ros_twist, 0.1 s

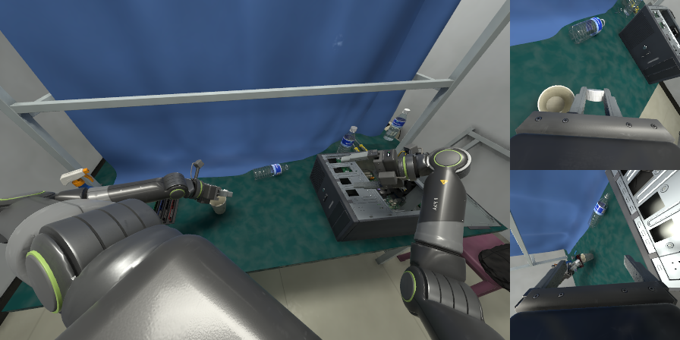R 615 27 305, -5 80 -60, 18 -58 -79, 110. L 380 390 156, 68 -29 -67, 1 -91 41, 31. Camera 120 51 708, 56 42 -71, 60 -80 0

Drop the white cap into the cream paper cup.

right_twist: {linear: {x: 0.000, y: 0.000, z: 0.000}, angular: {x: 0.00, y: 0.00, z: 0.00}}
right_gripper: {position: 0.109}
left_twist: {linear: {x: -0.182, y: -0.021, z: -0.032}, angular: {x: 1.15, y: -0.33, z: -1.02}}
left_gripper: {position: 0.027}
